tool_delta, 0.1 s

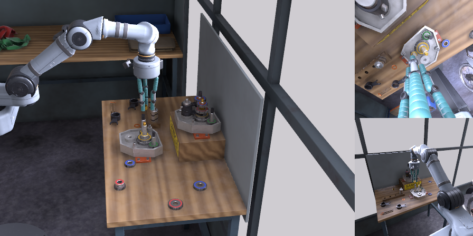R -101 847 1585, 0 100 0, 26 0 -96, 27. Base. Camera 1020, 1 49 87, 100 -2 0

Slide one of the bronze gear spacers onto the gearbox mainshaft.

R494504508500500513493
